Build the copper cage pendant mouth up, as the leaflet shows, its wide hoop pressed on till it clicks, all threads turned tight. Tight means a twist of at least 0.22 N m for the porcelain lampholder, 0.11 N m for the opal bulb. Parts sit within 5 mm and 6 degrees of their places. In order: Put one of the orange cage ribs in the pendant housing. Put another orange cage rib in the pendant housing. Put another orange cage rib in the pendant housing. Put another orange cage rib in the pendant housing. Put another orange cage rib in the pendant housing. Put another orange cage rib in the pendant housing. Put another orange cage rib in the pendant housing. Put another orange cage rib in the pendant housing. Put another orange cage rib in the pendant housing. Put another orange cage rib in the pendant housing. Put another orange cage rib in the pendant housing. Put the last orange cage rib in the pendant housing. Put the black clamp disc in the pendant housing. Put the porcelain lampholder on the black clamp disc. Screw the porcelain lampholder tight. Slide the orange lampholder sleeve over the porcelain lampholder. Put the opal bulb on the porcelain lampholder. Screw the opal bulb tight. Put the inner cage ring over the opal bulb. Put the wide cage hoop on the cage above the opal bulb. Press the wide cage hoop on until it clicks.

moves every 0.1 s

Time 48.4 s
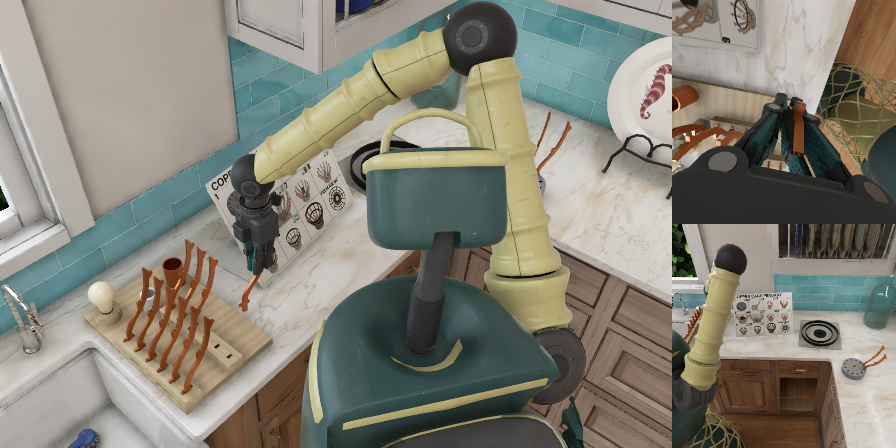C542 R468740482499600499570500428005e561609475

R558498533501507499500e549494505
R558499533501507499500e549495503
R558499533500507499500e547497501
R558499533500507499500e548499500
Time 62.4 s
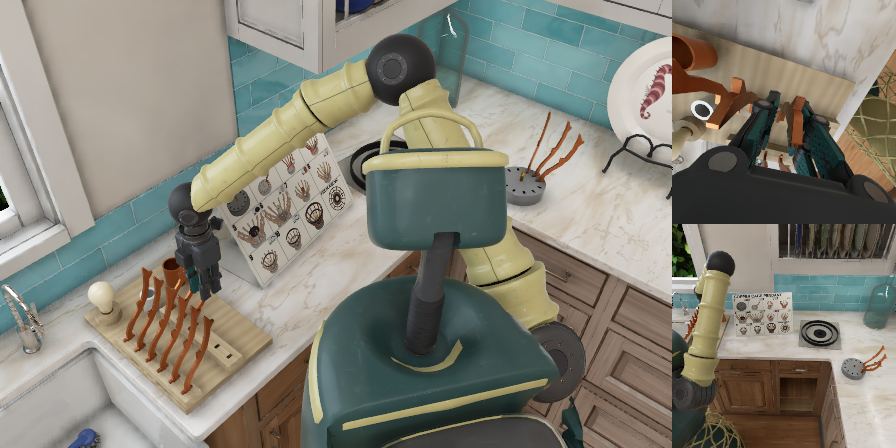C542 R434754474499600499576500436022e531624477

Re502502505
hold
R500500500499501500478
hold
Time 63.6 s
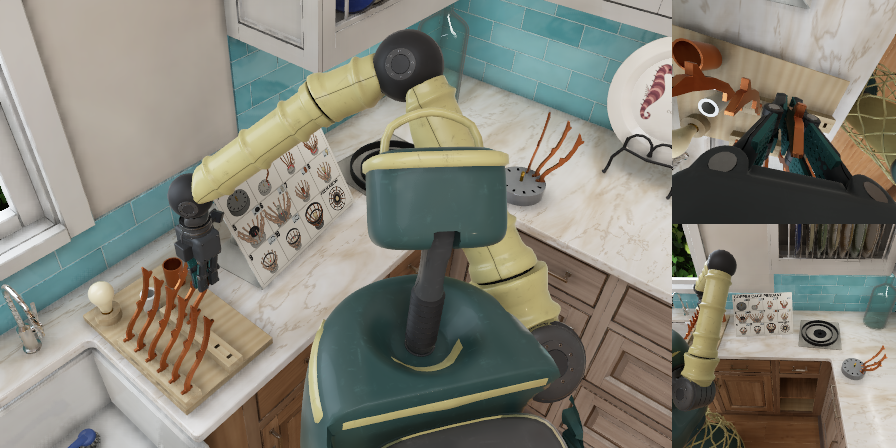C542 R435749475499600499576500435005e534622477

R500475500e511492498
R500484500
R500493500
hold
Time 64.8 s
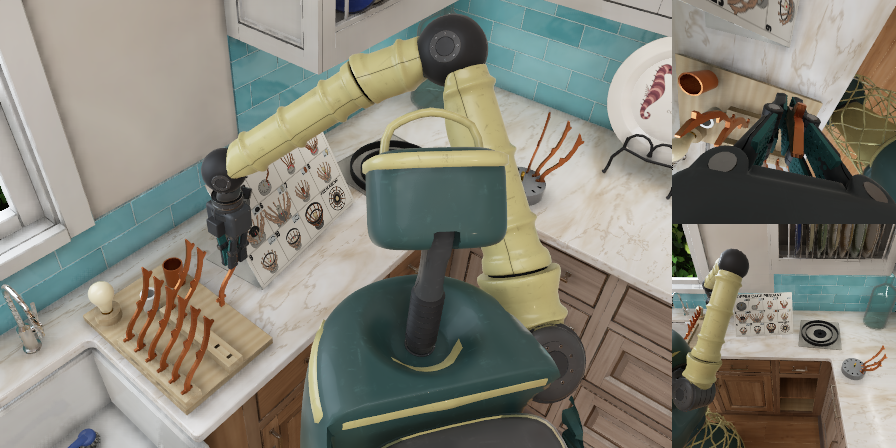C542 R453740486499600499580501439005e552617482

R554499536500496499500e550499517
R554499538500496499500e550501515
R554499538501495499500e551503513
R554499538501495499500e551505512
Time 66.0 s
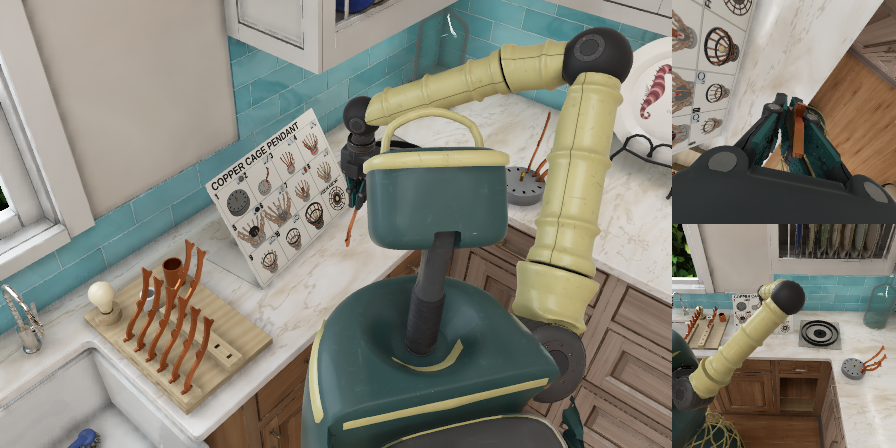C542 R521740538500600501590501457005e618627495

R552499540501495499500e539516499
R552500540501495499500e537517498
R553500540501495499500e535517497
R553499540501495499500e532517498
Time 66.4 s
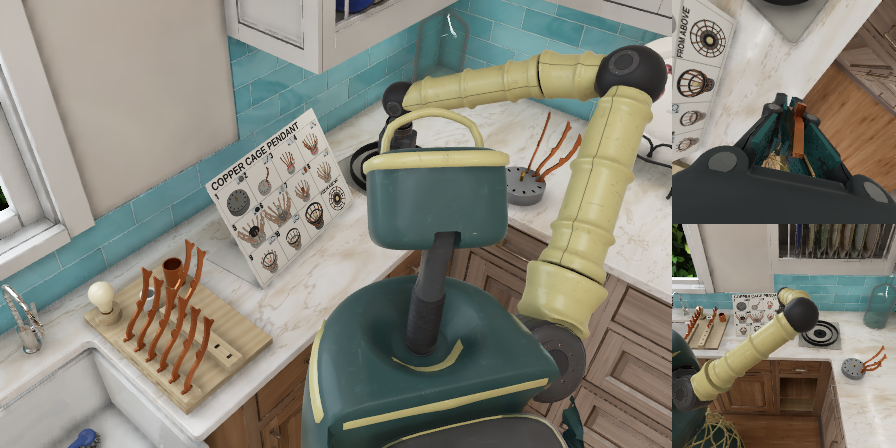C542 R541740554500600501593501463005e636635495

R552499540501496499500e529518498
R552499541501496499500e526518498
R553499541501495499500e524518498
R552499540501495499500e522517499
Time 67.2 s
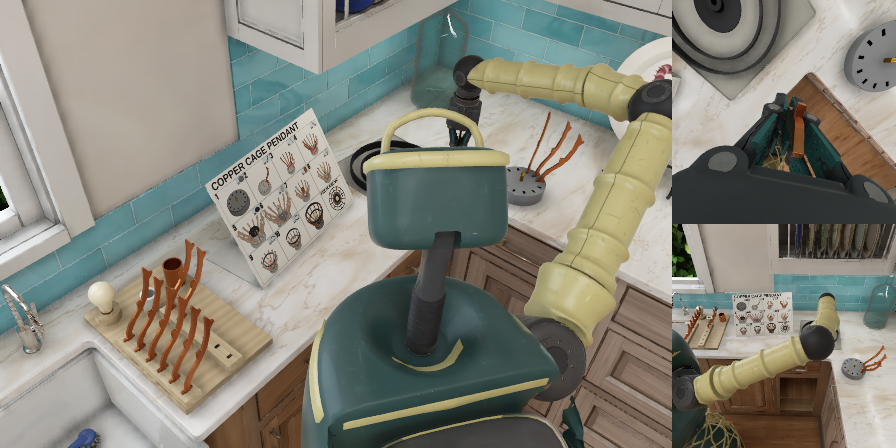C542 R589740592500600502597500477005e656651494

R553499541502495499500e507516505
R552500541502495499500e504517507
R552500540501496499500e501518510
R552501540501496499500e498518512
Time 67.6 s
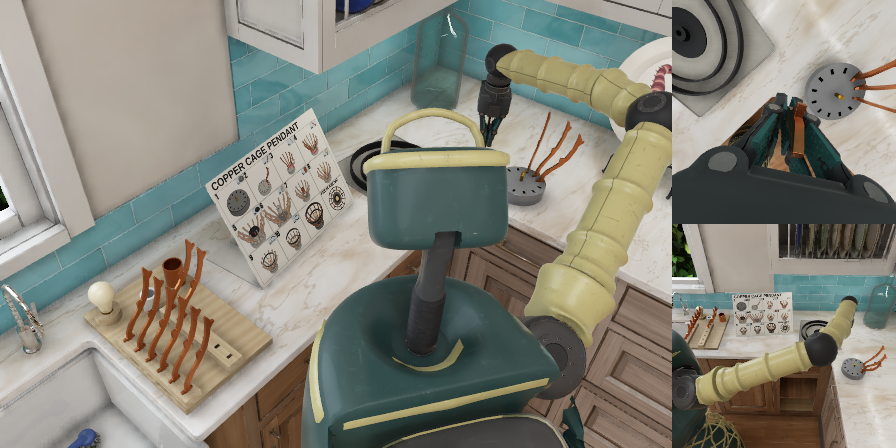C542 R612740609500600503599501484005e658659498

R552501541502495499500e494519515
R550502540502495499500e491521517
R547503537501496499500
R543504534501496499500
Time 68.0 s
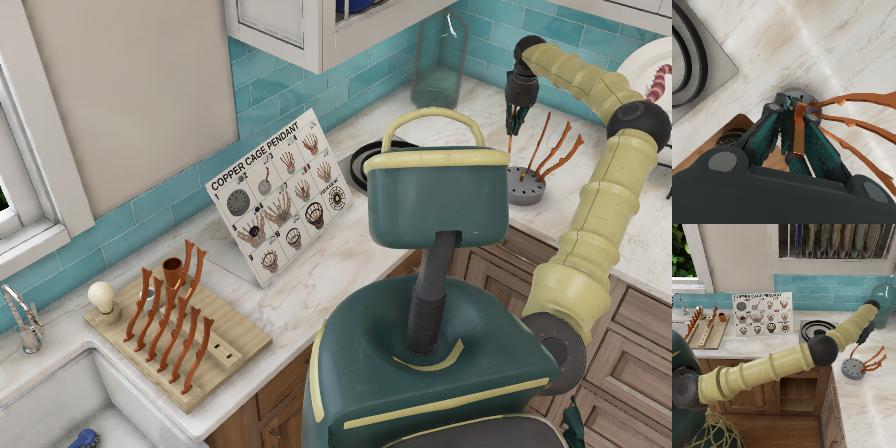C542 R633742626500600504600501491005e654668505

R534505527502497499500
R525506520502497499500
R514507512
R505508506
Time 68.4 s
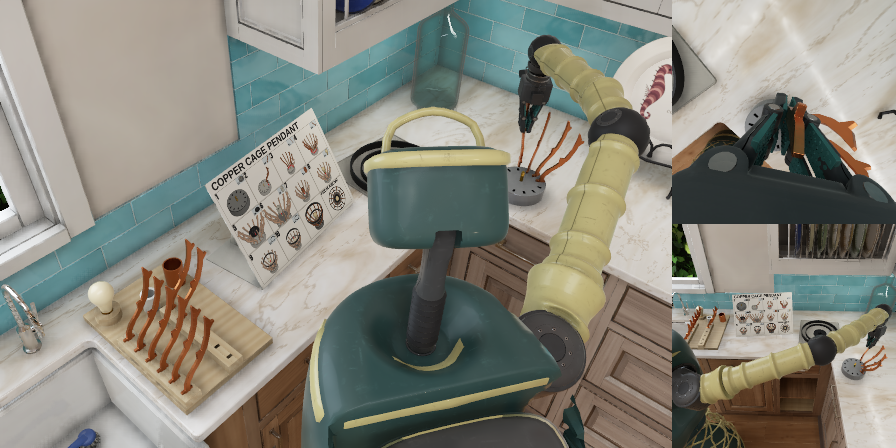C542 R643746634500600505600500494005e649676511

R500505503
hold
hold
R499498499
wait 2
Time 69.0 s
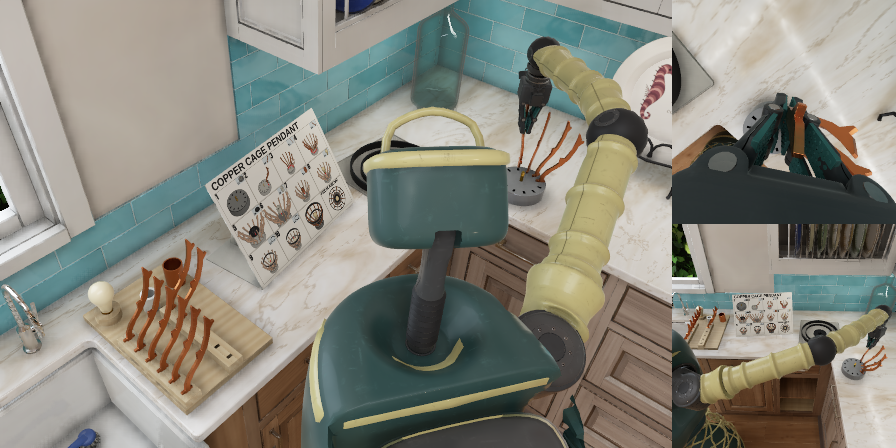C542 R643747634500600505600500494005e648677511

R499499499
R499498498
hold
hold
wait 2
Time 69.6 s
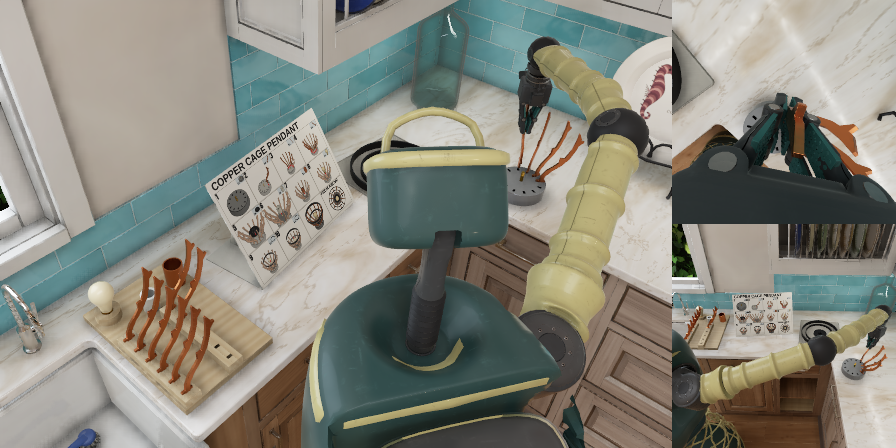C542 R643747634500600505600500494005e648676511

R499500499
R499502499
R499503499
R499504499
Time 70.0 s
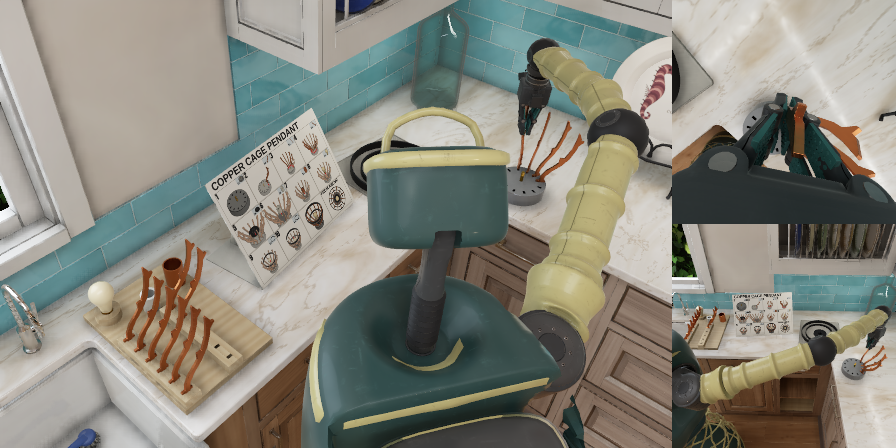C542 R643748634500600505600500494005e649677511

R499504499
R499504499
R499504499
R499504499e503506501
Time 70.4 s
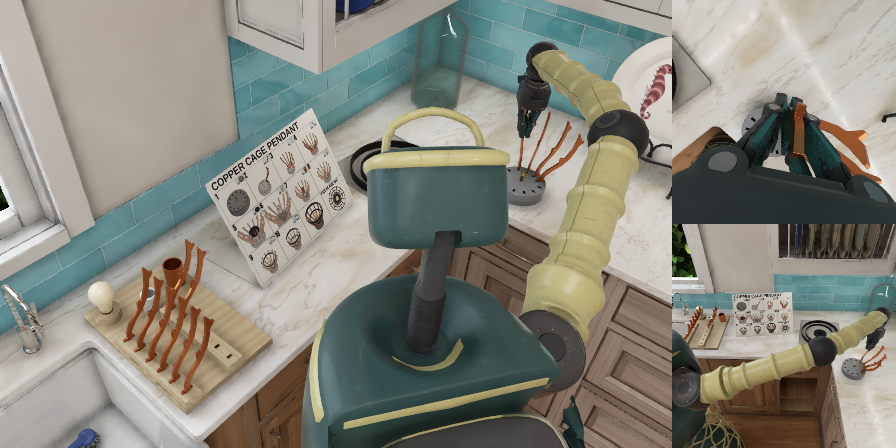C542 R643750634500600505600500494005e649677511

R499504500e502506500
R500504500
R499503500
R499503499
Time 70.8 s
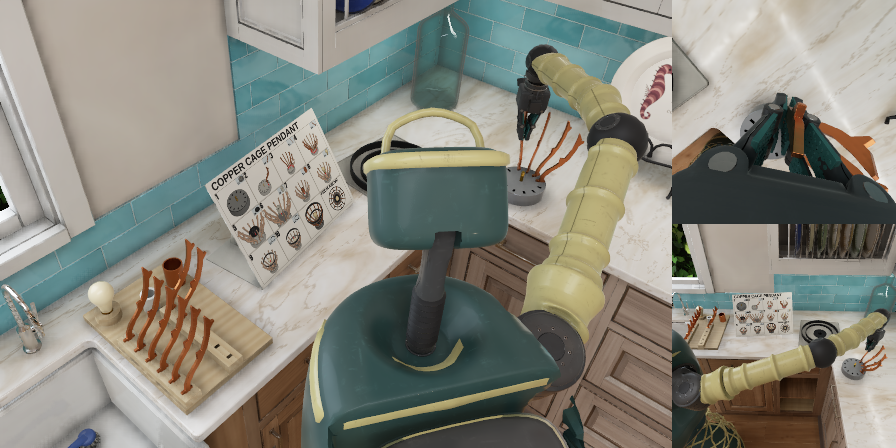C542 R643753634500600505600500494005e649679512

R499504499
R499504499
R499503500
hold
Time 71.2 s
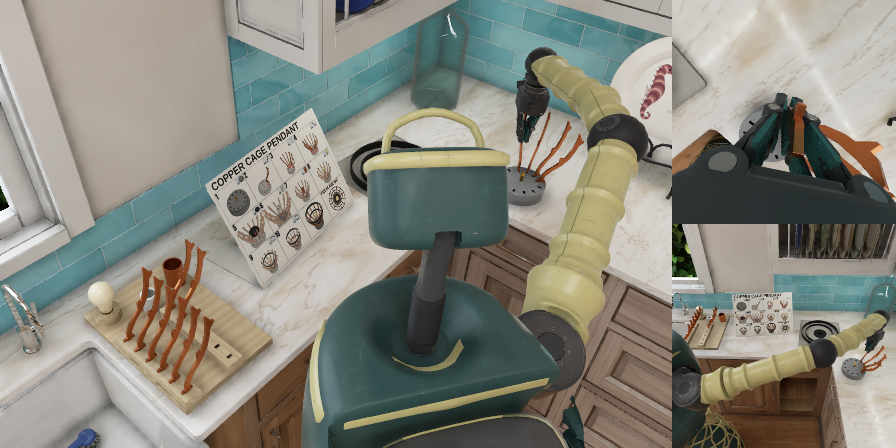C542 R643754634500600505600500494005e649680512

hold
R499499499500500500528
hold
hold
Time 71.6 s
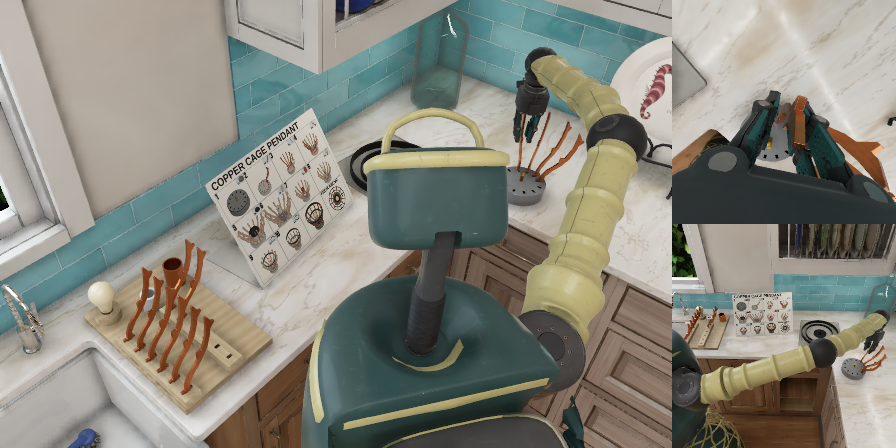C542 R643754634500600505600500494033e649680512

hold
hold
hold
R498496494500501500500
R496493487500502500500
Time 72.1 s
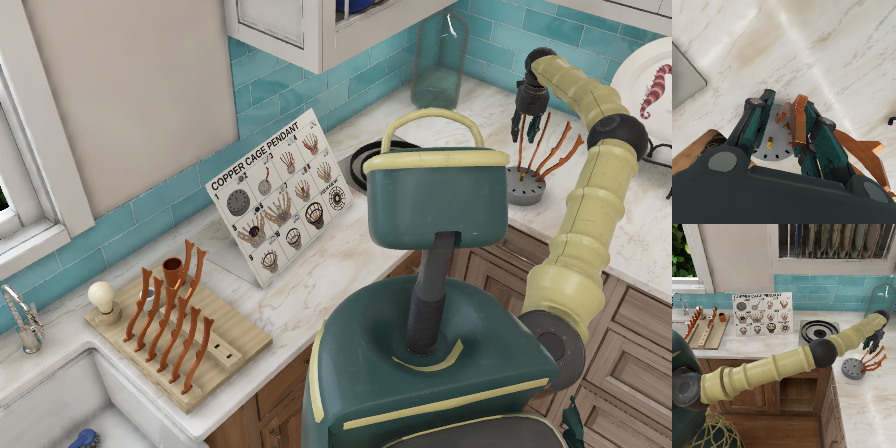C542 R643754634500600505600500494034e650679511

R491486476501503500500
R485481467500504500500
R474478460500505500500e526473471
R463480457499506500488e522475472
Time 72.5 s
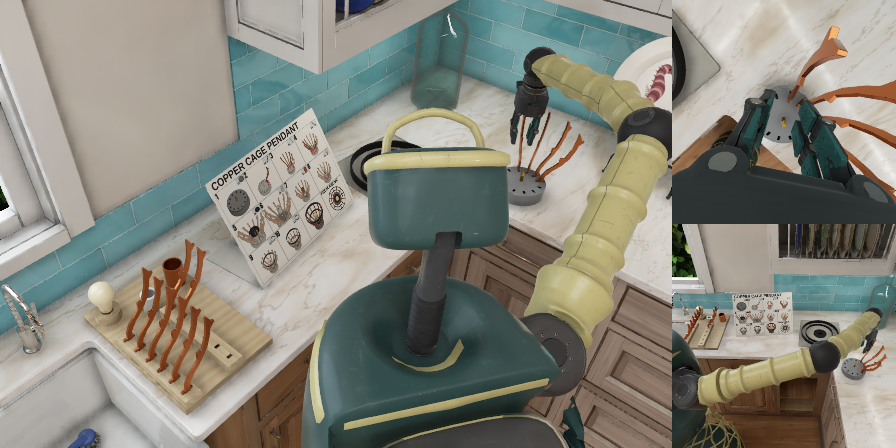C542 R637747620501600506599500488034e661669501

R455482458499505500500e515477477
R452484459499504500500e510479481
R449486460499504501500e505480485
R448487461498504501500e500481488
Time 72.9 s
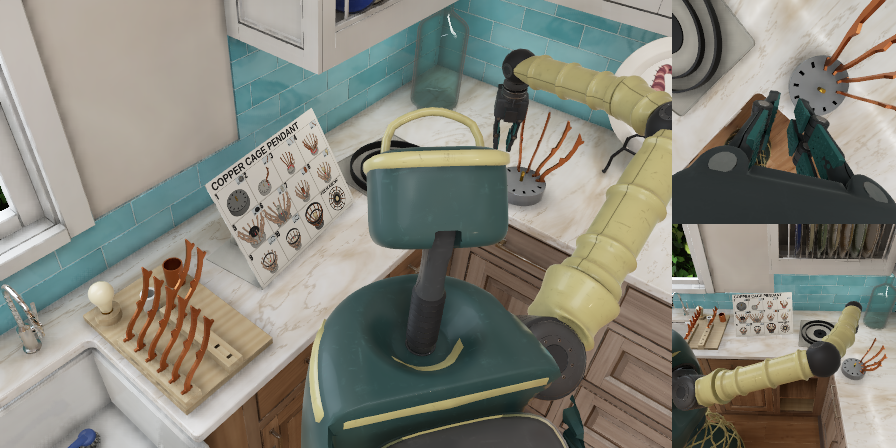C542 R617741602501600506598500481022e666659491

R447487462498504501500e496481491
R447487463499503501500e494481493
R446488464499503500500e490481496
R446489464499503500500e487482498
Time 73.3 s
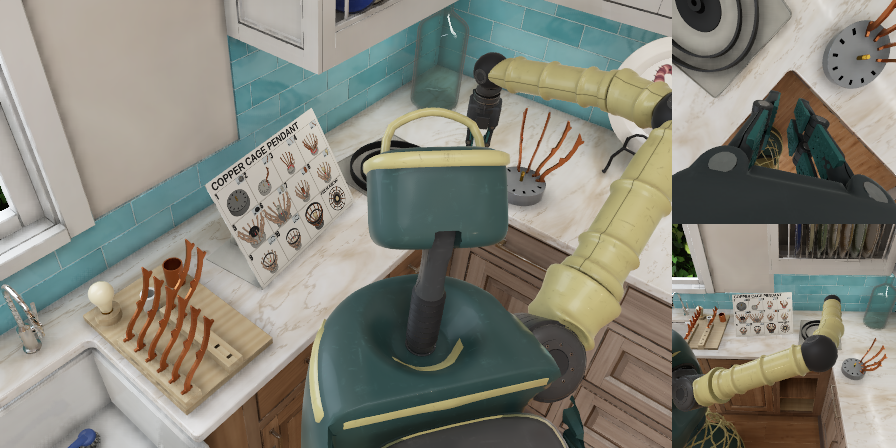C542 R595736585501600505597500476022e664651488

R444489465499503501500e484481500
R444489465498503501500e481481501
R445489465499503501500e478480502
R445491465499503501500e477480502
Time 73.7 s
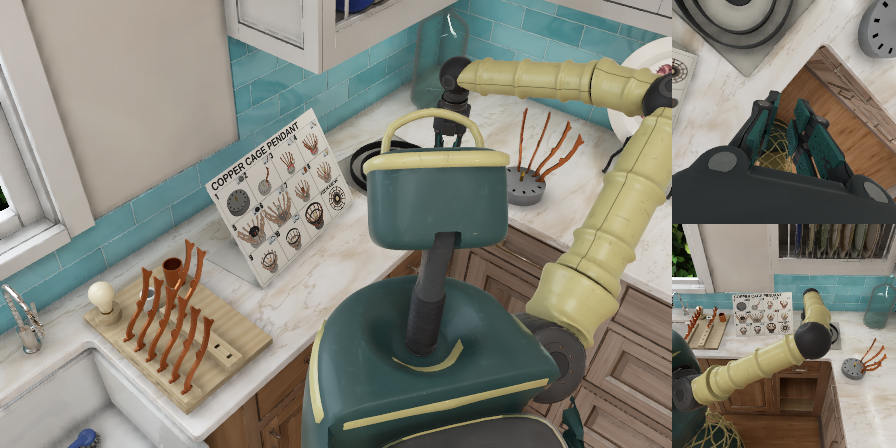C542 R572731570501600504596500471022e656642487

R444490465499503500500e474480504
R444490465499503500500e471480504
R444491466499503501500e469480503
R444491466499503501500e466481503
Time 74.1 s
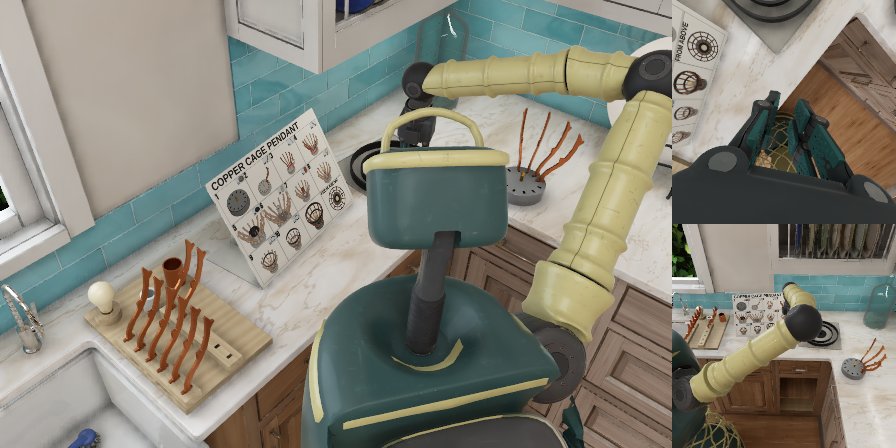C542 R549727554501600504594500467022e644633488

R444491466499503501500e464481503
R443492466499503501500e462481503
R444492466499503501500e460482503
R444492466e458483502
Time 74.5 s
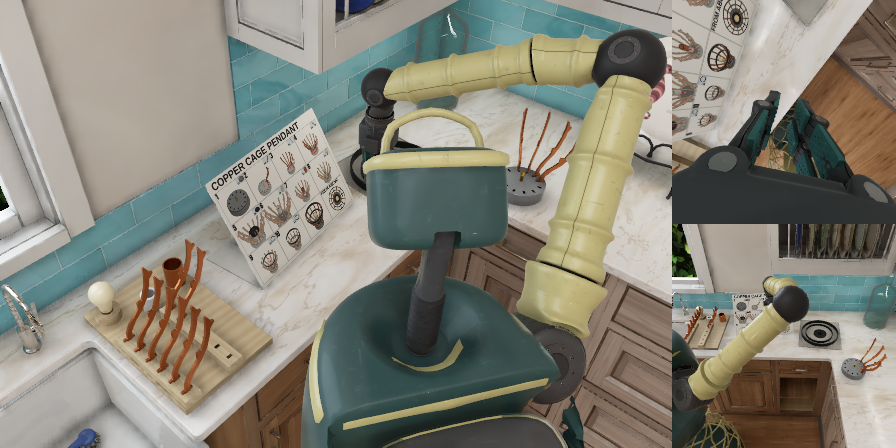C542 R526724539501600503593500463022e627624489

R443492466500502501500e456484501
R443493466500503501500e455485500
R443493466499503501500e454487499
R443493467499503501500e452488497
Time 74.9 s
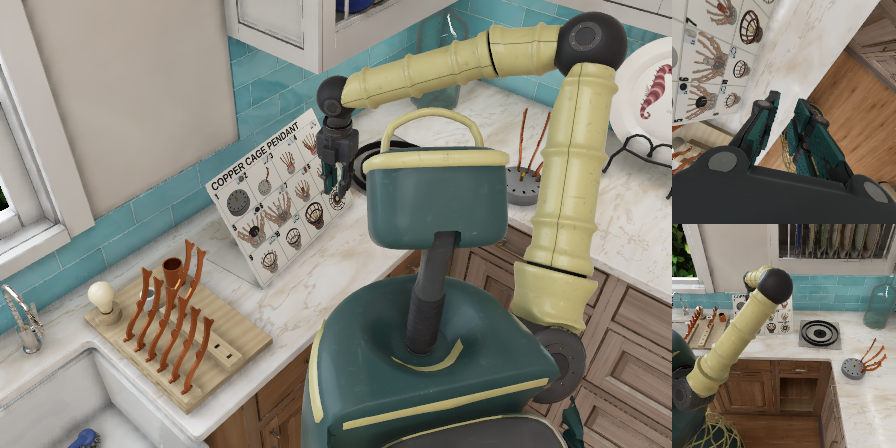C542 R503721524501600502591500459022e608617488

R443494467499503501500e451490496
R443495466499503501500e451491495
R443496466500503501500e450493494
R442496466500504501500e449494492
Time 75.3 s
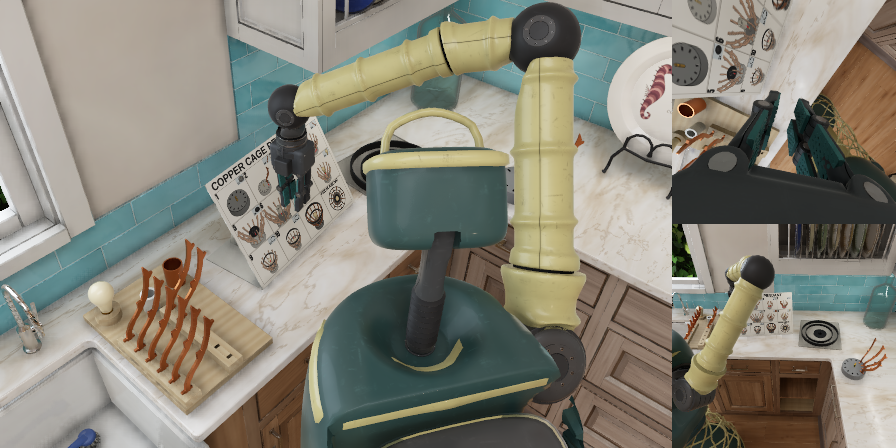C542 R482719511501600502589500455022e587613485

R442497466499504501500e448496491
R442498467499503501500e448498490
R442501467500503501500e448501489
R442503466500504501500e448503488
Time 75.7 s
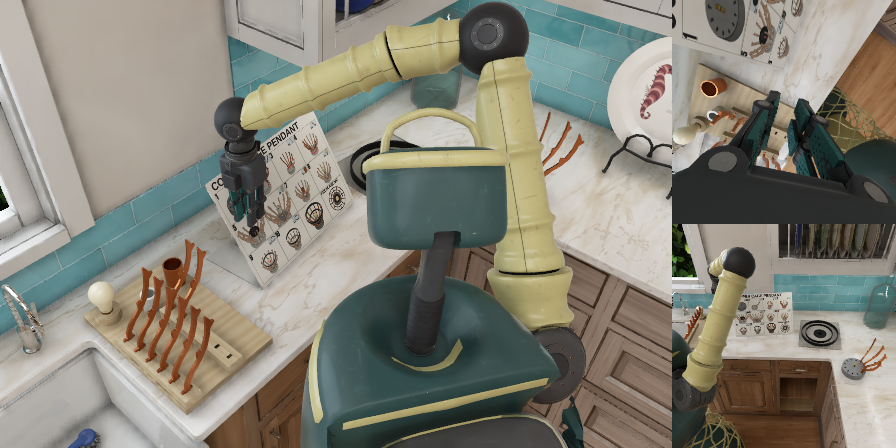C542 R455718494501600501587500450022e564611479

R443506466499504501500e447505487
R444510468499505501500e447508486
R448519471500505501500e449512487
R454527476500506502500e452515489
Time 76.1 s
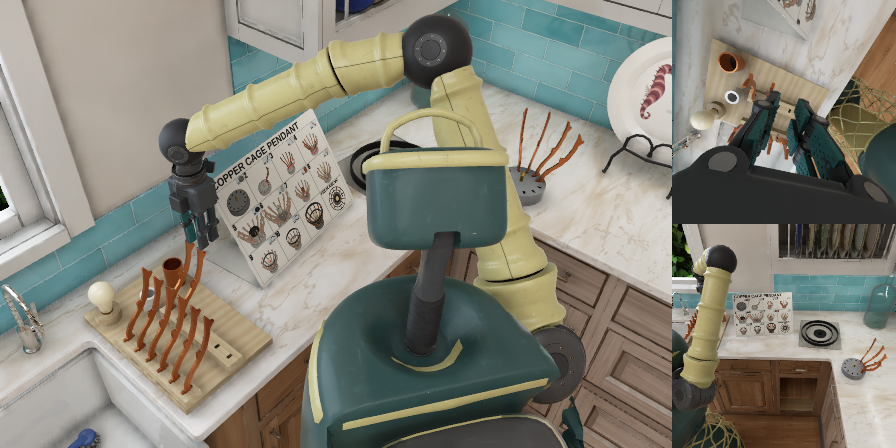C542 R433723480501600501583499444022e541615473

R465537483500506502500e459517494
R476543490500506501500e468523506
R487543494499505501500e480526516
R493537498499503501500e487521513
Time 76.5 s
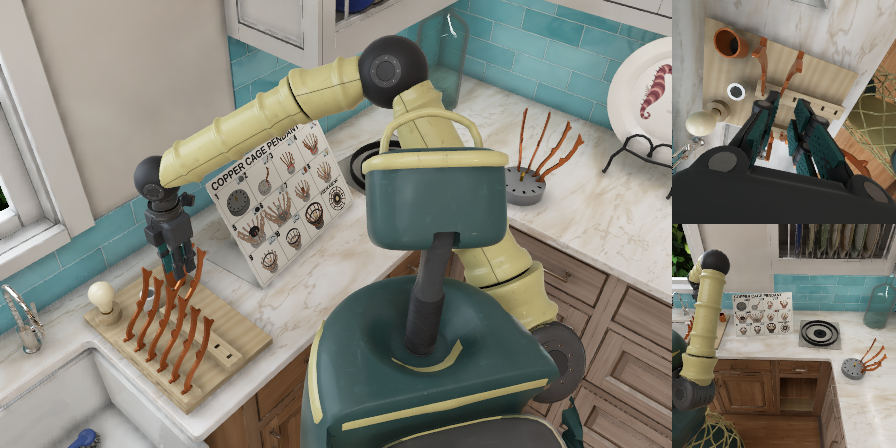C542 R422740474501600500577499437022e527624474

R498526499500502501500e491512506
R499515498
R500507499
R500503500
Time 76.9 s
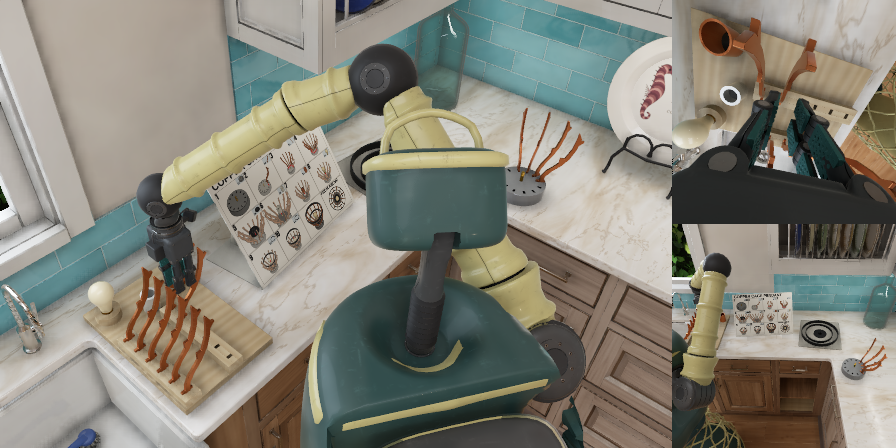C542 R421748474500600500576500435022e524627476

hold
hold
R501499500
hold
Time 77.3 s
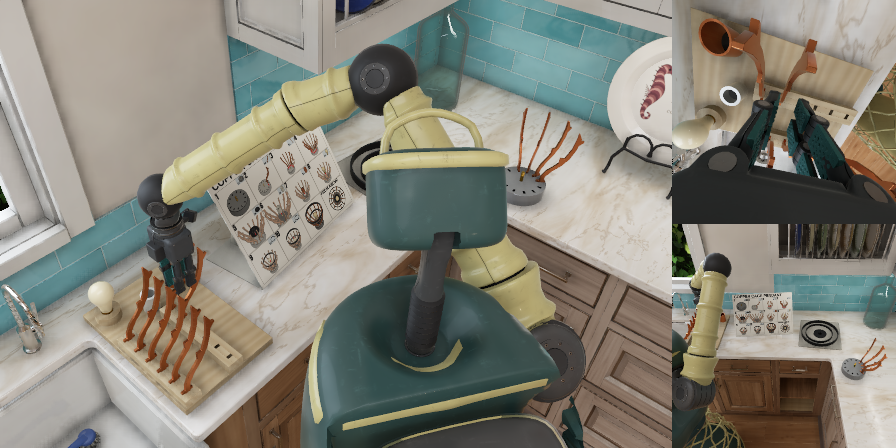C542 R421748474500600500576500435022e524627476

R502502503
R504505506
R508508510500501501500
R511511513
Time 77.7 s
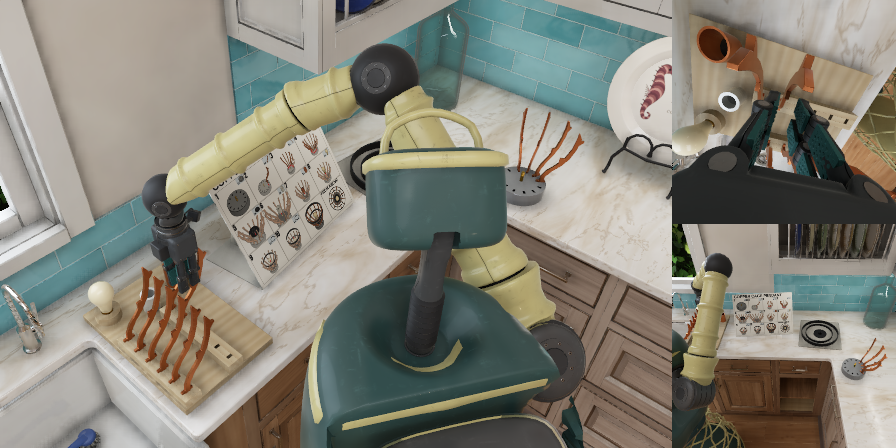C542 R423750477500600500576500435022e525628477

R512511513
R510509511499500500500e507505511
R505505506e505504509
R502502502e501502503
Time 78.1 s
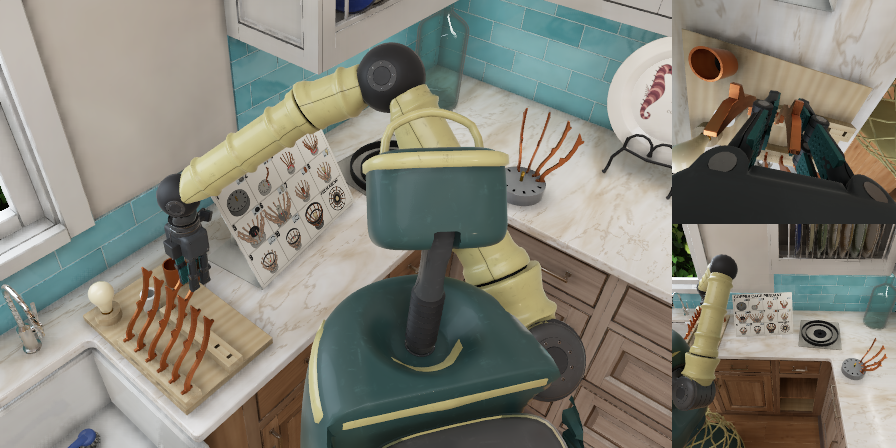C542 R427754481499600499576500435022e528629481

hold
R500499500501500500478
hold
hold
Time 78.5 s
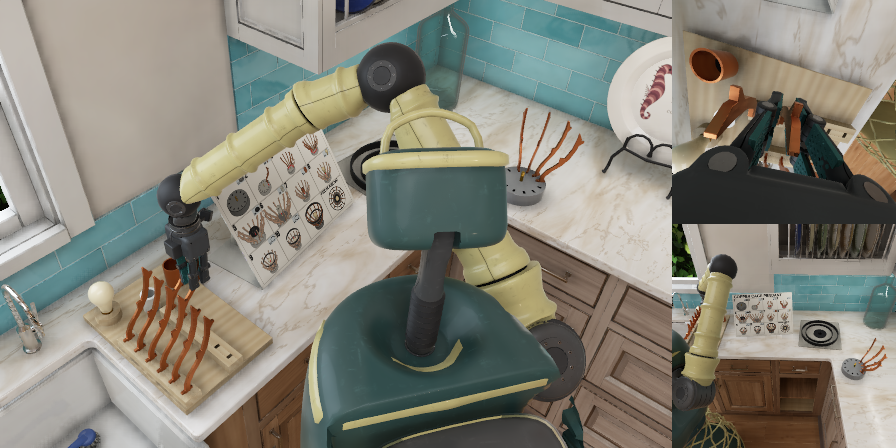C542 R427754482499600500576500435016e528629480

R500500499
hold
hold
hold
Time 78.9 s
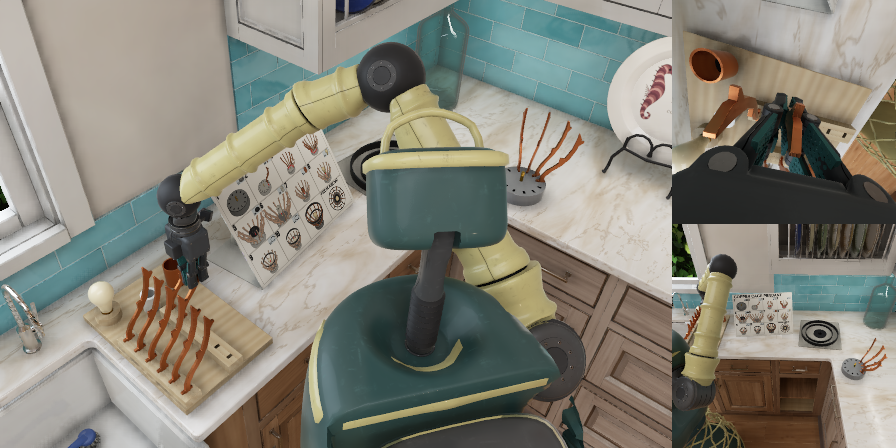C542 R427754481499600500576501435005e528629480

hold
hold
R500501501
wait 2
R500501500500500500500
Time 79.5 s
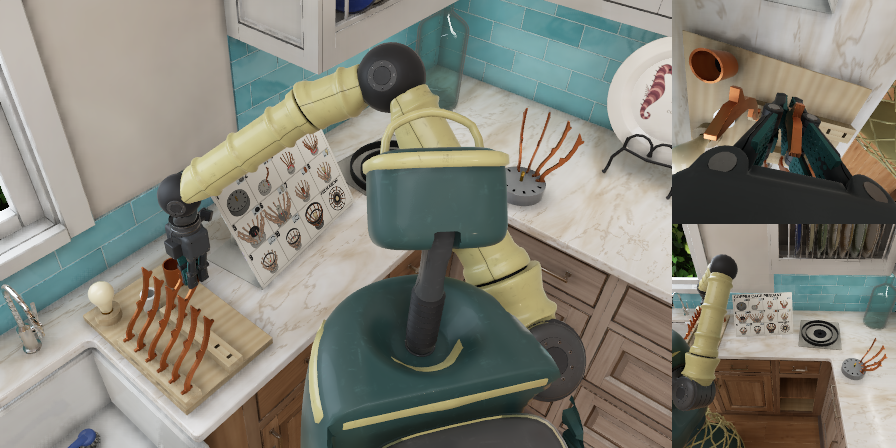C542 R427754482499600499576500435005e528629481

hold
R500500500
R500495500
R500487500
R500476500e509492499
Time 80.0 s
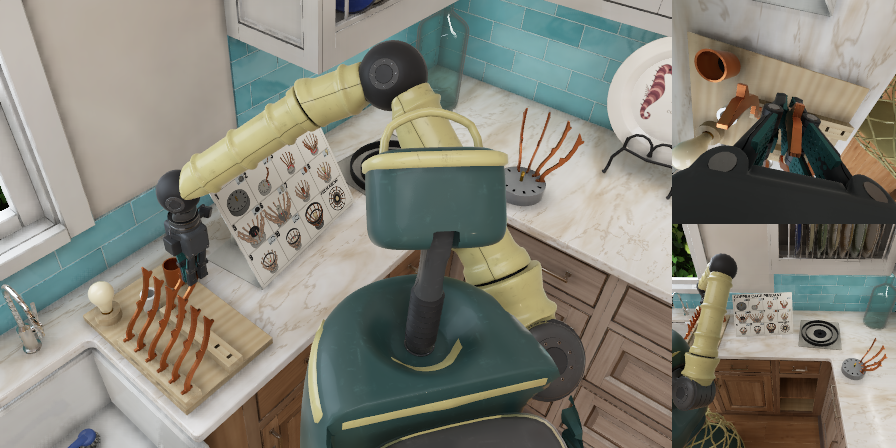C542 R427752482499600500576500435005e529628480

R500472499e511491499
R500477500
R500485500
R500492500
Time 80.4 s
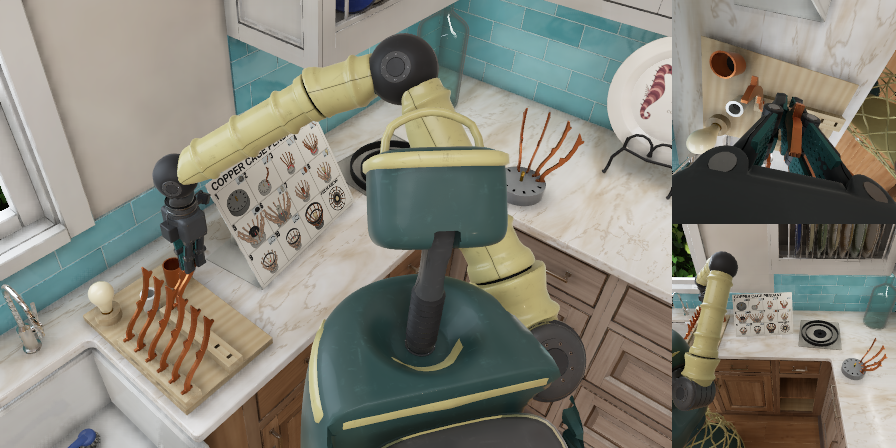C542 R427742482499600500576500435005e532624479

R500497500
hold
hold
R506500502500501500500
R515499505500502500500
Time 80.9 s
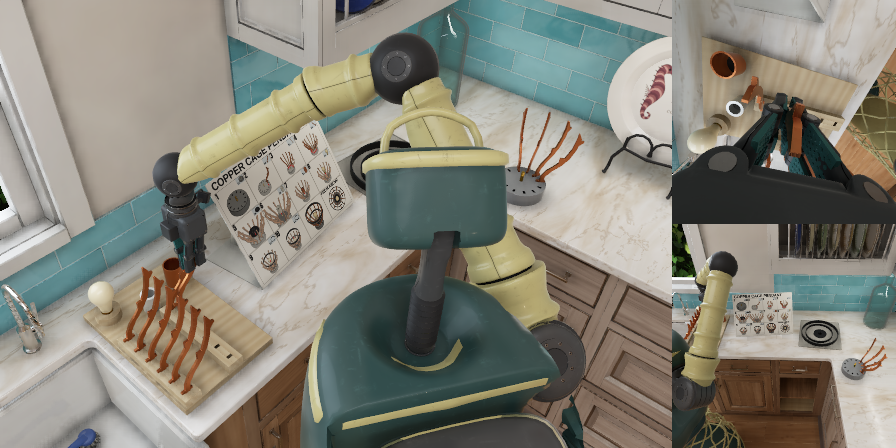C542 R428741482499600500575500434005e533624479

R527498509500504500500e522492504
R539498514500506500500e531489506
R550498520500508500500e539486505
R557498524500510499500e544485504
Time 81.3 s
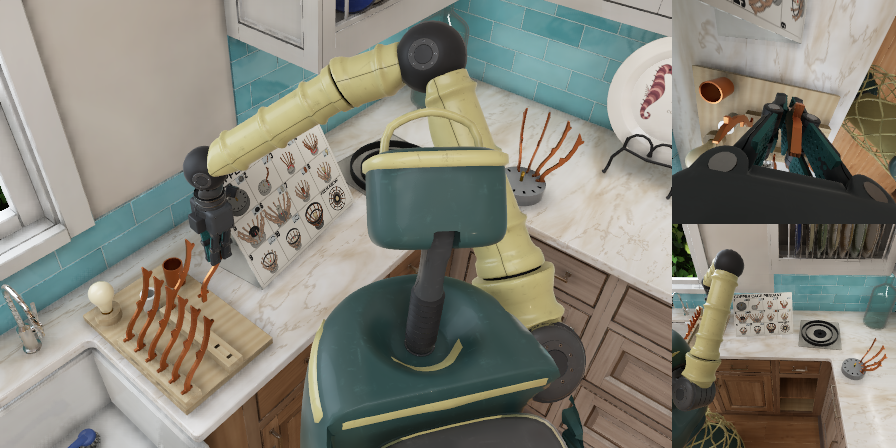C542 R444741489499600500570501428005e546619481

R560499525500511499500e546486503
R560498526500511499500e546487502
R560499526500510499500e546489501
R561499527500510499500e546490499
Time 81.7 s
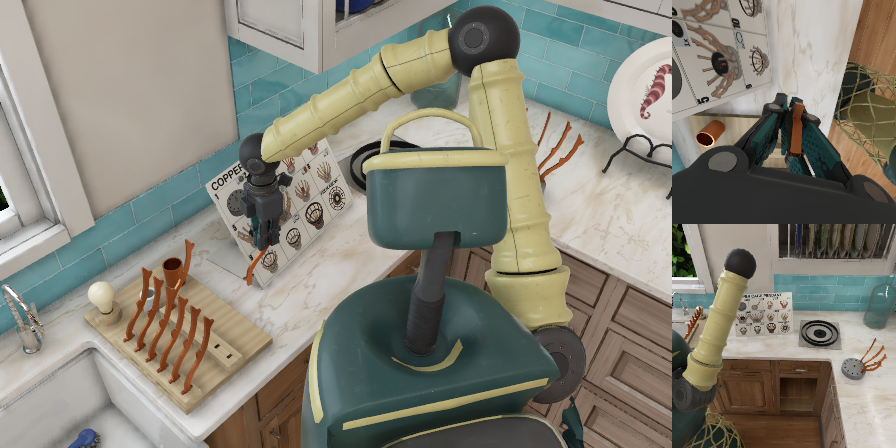C542 R469740500499600500557501418005e567613483

R561499527500511499500e546492498
R561498527500511498500e545494497
R561499527500510498500e544495496
R560499528500510499500e543496495
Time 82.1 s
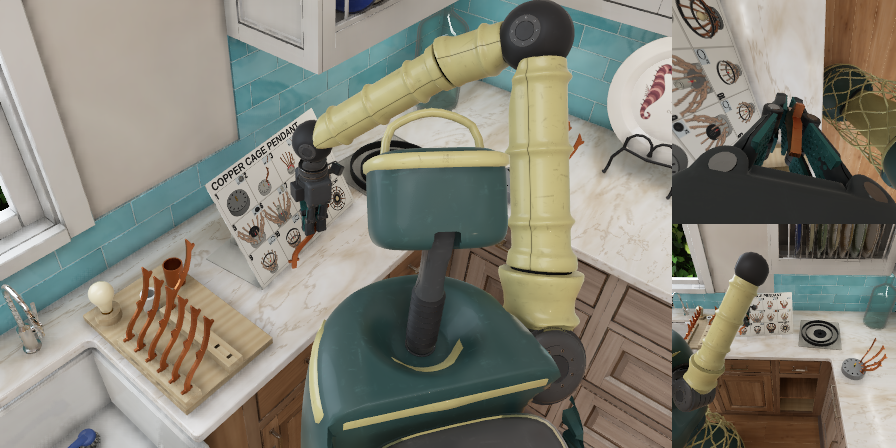C542 R496740513500600500544500410005e588611482

R560499528501511499500e542498494
R559499527501511498500e541500494
R559499527500510498500e540501493
R560499528500510498500e539502493
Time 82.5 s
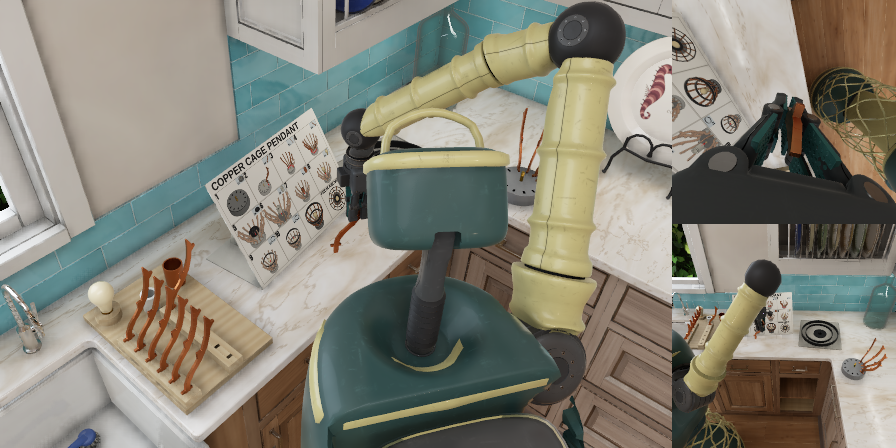C542 R521740525500600500529500404005e607611480

R560499528500511499500e538503492
R560499528501511499500e537504491
R560499528501510498500e535505492
R560499528500510498500e533506492
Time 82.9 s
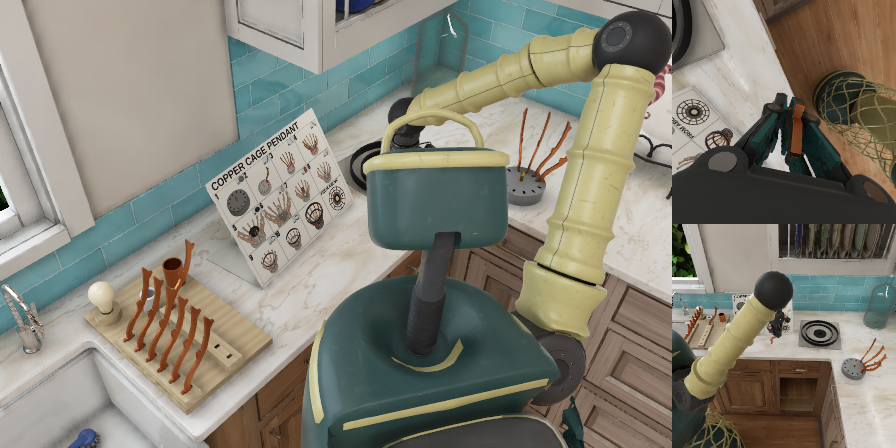C542 R547740538501600500513500401005e624613477

R560499529500511498500e531507492
R560499529501511498500e530508493
R560499528501510498500e528508493
R560499528500510499500e525509494
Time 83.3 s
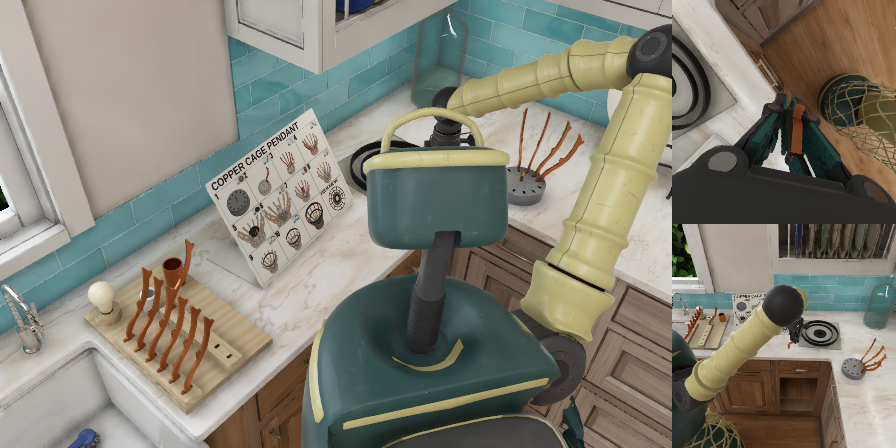C542 R573740550502600500498500400005e639617474

R561499528500511499500e524511495
R561499529500511498500e522511497
R560500529500510498500e520512498
R560500529501510498500e518512500
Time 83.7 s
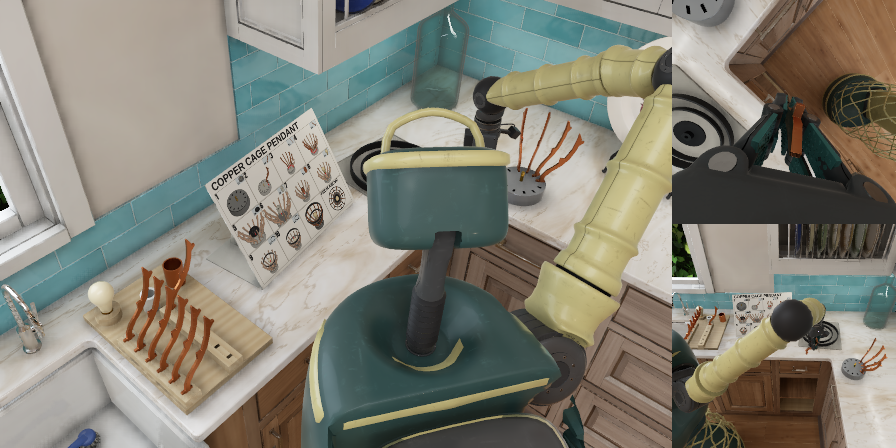C542 R599740563502600499482499402005e650623473

R561499528501511498500e517513500
R560499528500511498500e515514503
R560500529500511499500e513516506
R560501530500510499500e511516507
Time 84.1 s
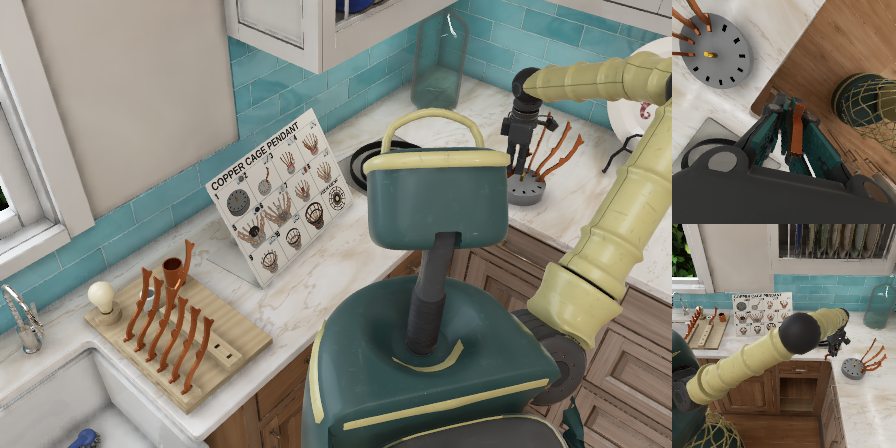C542 R621741574503600498468499405005e658630474

R560502529501510498500e511518509
R559502528501510498500e509518511
R555502525500510498500e507519513
R549503523500509499500e505519513
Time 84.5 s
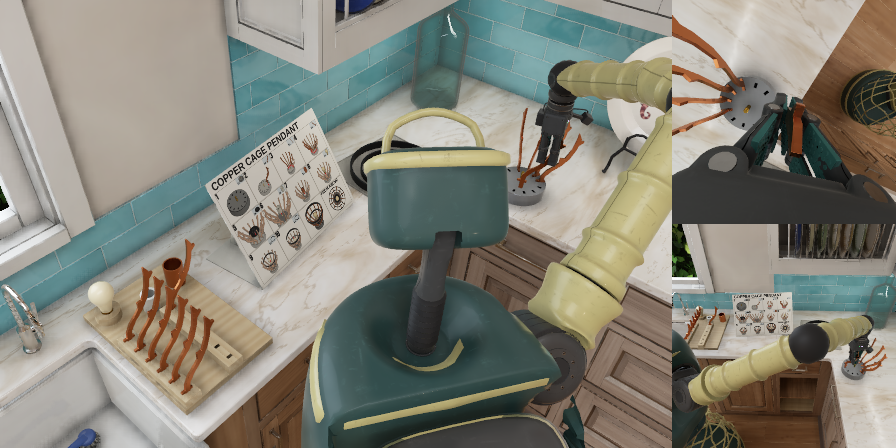C542 R649742588503600497453499412005e662638479

R539506519501507499500e503516512
R528507515501505499500e501513510
R516507509501503498500e500509508
R507507504
